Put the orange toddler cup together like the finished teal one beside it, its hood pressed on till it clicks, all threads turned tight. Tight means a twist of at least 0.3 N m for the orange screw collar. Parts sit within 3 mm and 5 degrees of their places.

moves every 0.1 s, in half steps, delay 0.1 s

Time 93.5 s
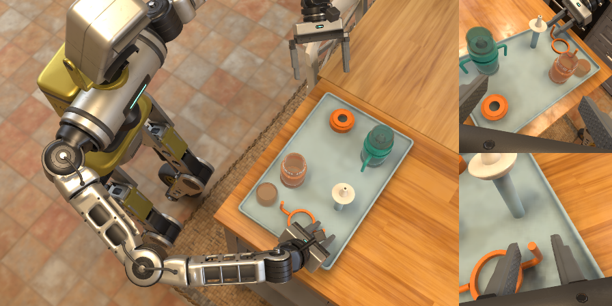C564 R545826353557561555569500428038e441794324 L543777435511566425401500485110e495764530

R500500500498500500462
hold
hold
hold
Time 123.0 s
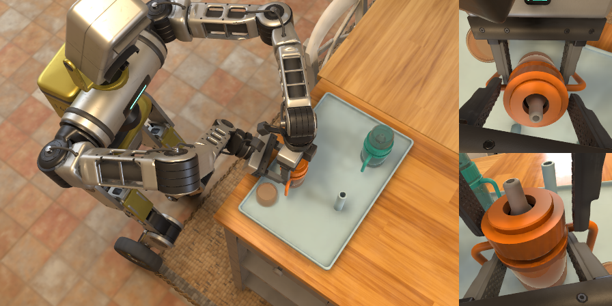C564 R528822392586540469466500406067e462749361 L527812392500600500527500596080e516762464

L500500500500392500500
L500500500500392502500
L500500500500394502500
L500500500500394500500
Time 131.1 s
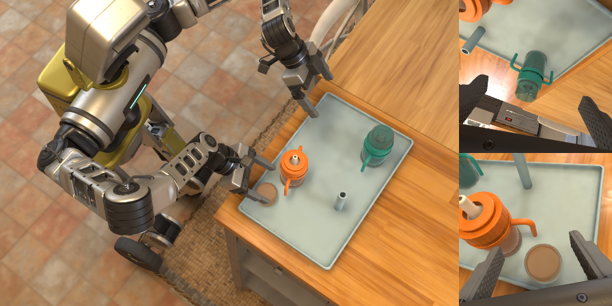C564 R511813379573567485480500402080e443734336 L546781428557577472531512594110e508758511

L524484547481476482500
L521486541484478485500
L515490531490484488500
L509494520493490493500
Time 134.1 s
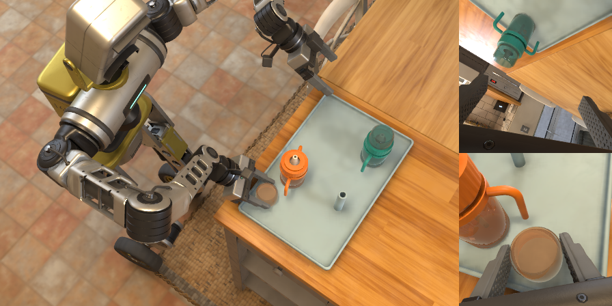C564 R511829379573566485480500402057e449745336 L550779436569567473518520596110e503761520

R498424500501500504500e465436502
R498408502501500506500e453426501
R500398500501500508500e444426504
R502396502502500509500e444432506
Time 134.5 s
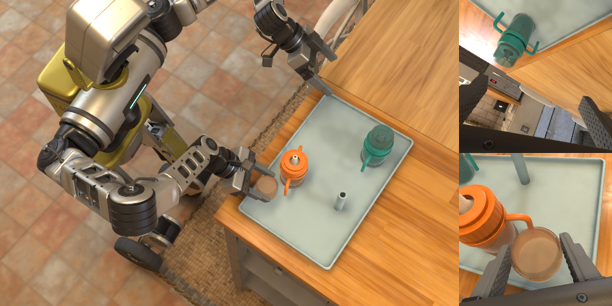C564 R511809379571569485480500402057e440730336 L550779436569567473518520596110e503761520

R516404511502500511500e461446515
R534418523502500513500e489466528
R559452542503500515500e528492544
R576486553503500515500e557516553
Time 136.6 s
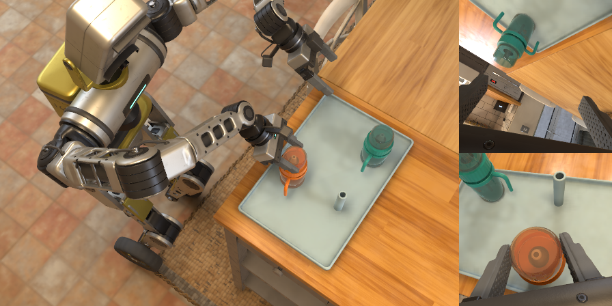C564 R528803392570569485480499402057e449729352 L550779436569567473518520596110e503761520

R498502502497500485500e499494508
hold
R500500500500500500500
hold
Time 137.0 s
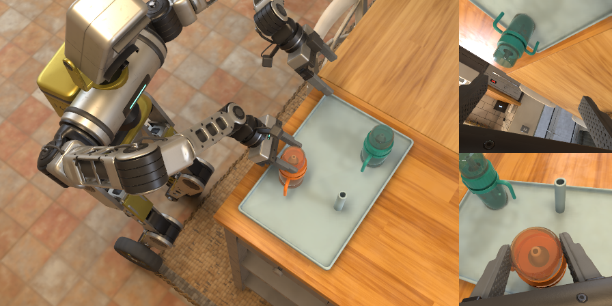C564 R528803392573566485480500402057e449728353 L550779436569567473518520596110e503761520

R500502500
R500510500
R500518500
R498526500 L500500500
R498530500
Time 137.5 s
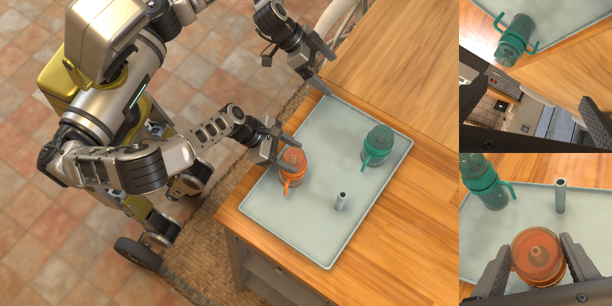C564 R528803392575565484480500402058e449729353 L549778436569567473518520596110e503761520

R498522500
R498508500
R498498500e495492503
R498488502e493488505
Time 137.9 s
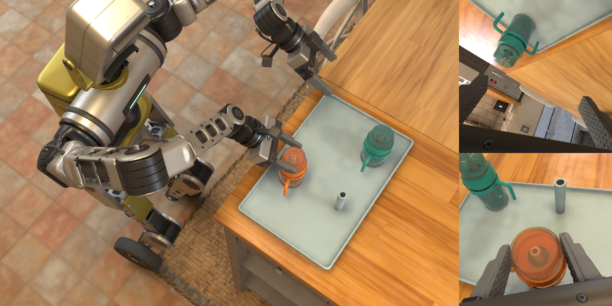C564 R528803392574566485480500402057e449728353 L550779436569567473518520596110e503761520

R498486502
hold
hold
hold
R500506500
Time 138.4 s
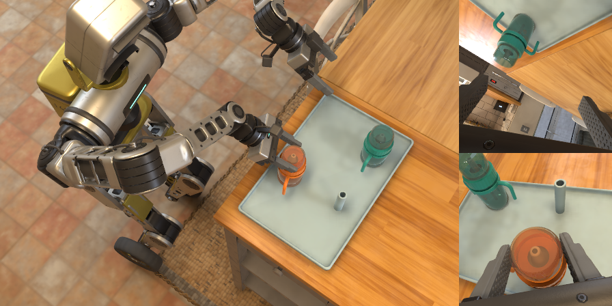C564 R528802392573566485480500402057e448727353 L550779436569567473518520596110e503761520

R500512500500500500532
R500510500
R500504500
hold
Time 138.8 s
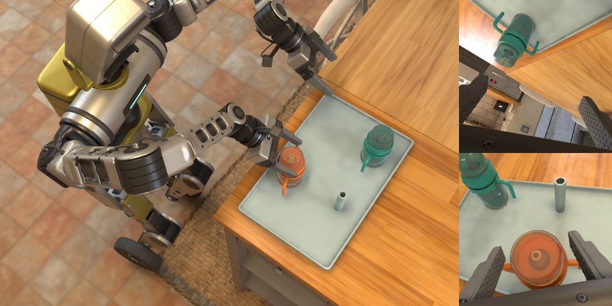C564 R528803392573566485480500402089e449728353 L550779436569567473518520596110e503761520

R500498500500500500520
R496476501
R487448502
R475422503e456456496
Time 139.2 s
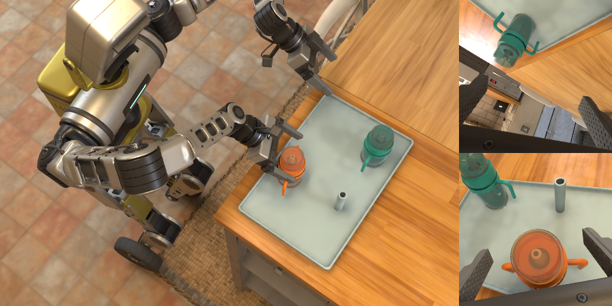C564 R527800392573566485480500402109e446726352 L550779436569567473518520596110e503761520

R464408508e446448496
R449410511e440450493
R441420511
R447440511500500500500
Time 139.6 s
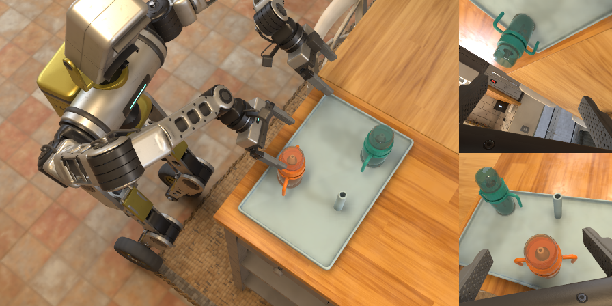C564 R518781394573566485480500402109e434715351 L550779436569567473518520596110e503761520

R462458507
R481480505
hold
hold
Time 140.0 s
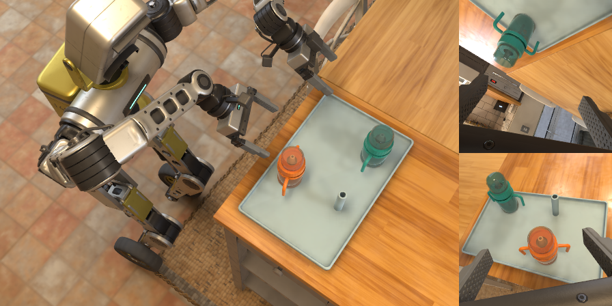C564 R511773395574566485480500402109e429713350 L550779436569567473518520596110e503761520

hold
R500500500
hold
hold
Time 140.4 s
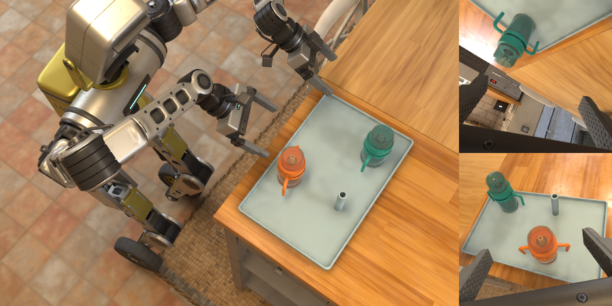C564 R511774395573566485480500402109e429713350 L550779436569567473518520596110e503761520

hold
hold
hold
hold
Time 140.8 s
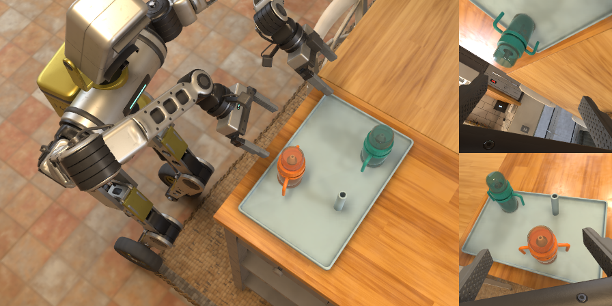C564 R511774395573566485480500402109e429713350 L550779436569567473518520596110e503761520

done
